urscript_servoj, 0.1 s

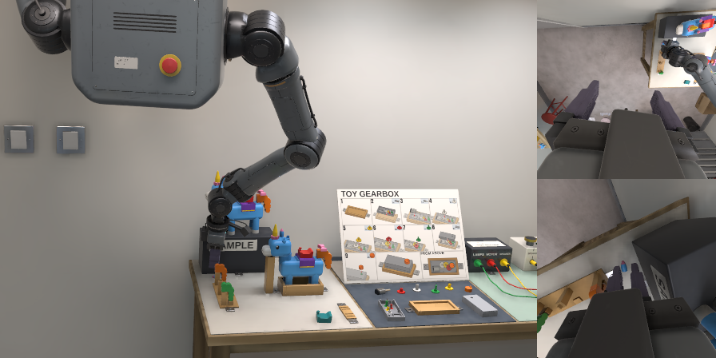R joints 27 26 -74 72 -31 -43 8, 398 -126 55, 21 6 -98, 98 1 21, 18. L joints 148 23 -125 136 -47 31 -162, 320 108 591, 0 0 -100, 0 -100 0, 94. Torso joints 712. Base. Camera -1589 -297 838, 97 1 -25, 3 -100 6
servoj([0.4691, 0.4554, -1.2957, 1.2632, -0.5411, -0.7508, 0.1404]) # right
rq_move(205) # right
servoj([2.5841, 0.4079, -2.1835, 2.3726, -0.8245, 0.5487, -2.8275]) # left
rq_move(0) # left
set_torso([0.712])
set_base([0.000, 0.000, 0.0000])

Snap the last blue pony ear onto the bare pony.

servoj([0.4657, 0.4286, -1.3157, 1.2050, -0.4941, -0.7322, 0.1178]) # right
